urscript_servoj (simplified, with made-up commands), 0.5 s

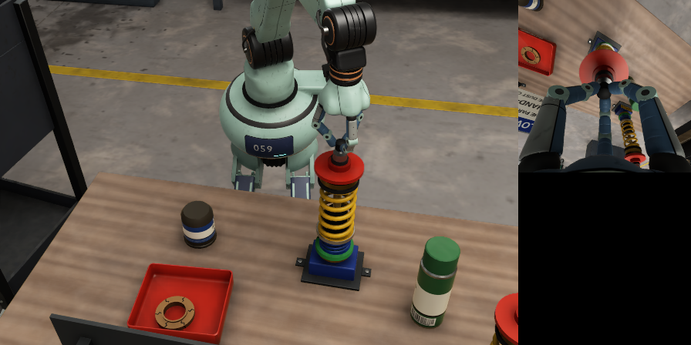R joints -22 18 66 -4 86 -58, 488 187 383, -1 0 -100, 18 98 0, 14, tips 0 -16 144, 12 7 143, -12 8 143. Torso joints 166. Base. Camera 1410 129 1097, -75 -9 -65, -8 100 -4
servoj([-0.3884, 0.3179, 1.1594, -0.0702, 1.4934, -1.0051])
rq_move(231)
set_thumb([0.000, -0.016, 0.144])
set_index([0.012, 0.007, 0.143])
set_middle([-0.012, 0.008, 0.143])
set_torso([0.166])
set_base([0.000, 0.000, 0.0000])

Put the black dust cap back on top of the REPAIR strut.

servoj([-0.3858, 0.3187, 1.2049, -0.0702, 1.4468, -1.0043])
rq_move(179)
set_thumb([0.000, 0.021, 0.113])
set_index([-0.029, -0.018, 0.094])
set_middle([0.028, -0.017, 0.094])
set_base([0.000, 0.000, -0.0001])
